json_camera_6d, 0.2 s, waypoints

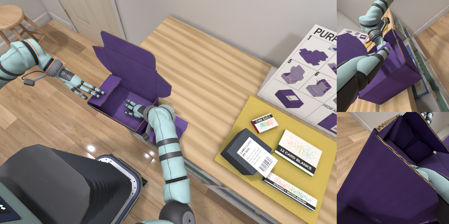R -123 21 703, -13 33 94, -74 -66 13, 25, tips 47 87 62, 22 120 82, 2 130 84. L -332 -78 640, 8 41 91, -95 -24 19, 26, tips 46 -87 63, 22 -121 81, 4 -131 83. Base. Camera 1440, 1 -38 -93
{"right": {"position": [-0.123, 0.021, 0.703], "rotation": [-0.659, 0.676, -0.328, -0.741, -0.659, 0.129], "gripper": 0.025, "thumb": [0.047, 0.087, 0.062], "index": [0.022, 0.120, 0.082], "middle": [0.002, 0.130, 0.084]}, "left": {"position": [-0.332, -0.078, 0.640], "rotation": [-0.298, 0.881, -0.366, -0.951, -0.241, 0.194], "gripper": 0.026, "thumb": [0.046, -0.087, 0.063], "index": [0.022, -0.121, 0.081], "middle": [0.004, -0.131, 0.083]}, "base": [0.000, 0.000, 0.000]}

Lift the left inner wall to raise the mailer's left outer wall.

{"right": {"position": [-0.122, 0.026, 0.710], "rotation": [-0.653, 0.676, -0.341, -0.750, -0.641, 0.167], "gripper": 0.010, "thumb": [0.047, 0.088, 0.062], "index": [0.023, 0.120, 0.081], "middle": [0.005, 0.109, 0.101]}, "left": {"position": [-0.329, -0.074, 0.653], "rotation": [-0.301, 0.881, -0.364, -0.951, -0.304, 0.053], "gripper": 0.026, "thumb": [0.046, -0.087, 0.063], "index": [0.022, -0.120, 0.082], "middle": [0.003, -0.131, 0.084]}, "base": [0.000, 0.000, 0.000]}
